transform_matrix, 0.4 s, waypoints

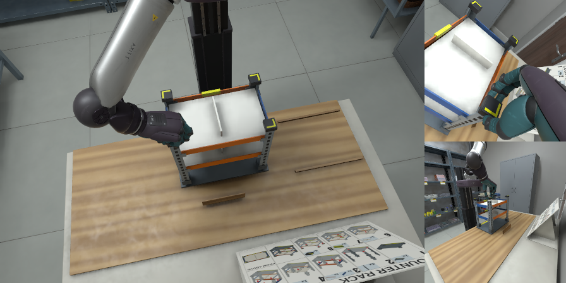R 539 -200 314, 0 2 -100, -4 100 2, 26, tips 15 26 124, 24 67 125, 6 66 125, -10 43 56, -22 42 51. Base. Camera 932 -136 992, -47 4 -88, 19 98 -5
matrix: -0.999 -0.039 -0.001 0.539 -0.039 0.999 0.024 -0.200 0.000 0.024 -1.000 0.314; gripper: 0.026; thumb: 0.015 0.026 0.124; index: 0.024 0.067 0.125; middle: 0.006 0.066 0.125; ring: -0.010 0.043 0.056; little: -0.022 0.042 0.051
base: 0.000 0.000 0.000

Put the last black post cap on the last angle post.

matrix: -0.999 -0.038 0.000 0.539 -0.038 0.999 0.024 -0.200 -0.001 0.024 -1.000 0.309; gripper: 0.011; thumb: 0.016 0.040 0.121; index: 0.023 0.061 0.124; middle: 0.006 0.058 0.122; ring: -0.011 0.043 0.056
